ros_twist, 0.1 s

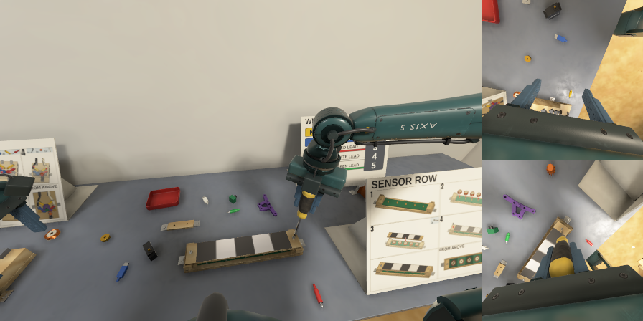R 368 -213 194, -1 1 -100, -64 -77 0, 29. L 329 386 213, 0 0 -100, -100 0 0, 80. Base. Head -8 34. Camera 117 -12 519, 82 -11 -56, -14 -99 0

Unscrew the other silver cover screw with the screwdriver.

right_twist: {linear: {x: 0.001, y: 0.003, z: -0.026}, angular: {x: 0.00, y: 0.01, z: 0.16}}
right_gripper: {position: 0.000}
left_twist: {linear: {x: 0.000, y: 0.000, z: 0.000}, angular: {x: 0.00, y: 0.00, z: 0.00}}
left_gripper: {position: 0.080}
cmd_vel: {linear: {x: 0.000, y: 0.000}, angular: {z: 0.00}}
head: {pan: 0.00, tilt: 0.00}
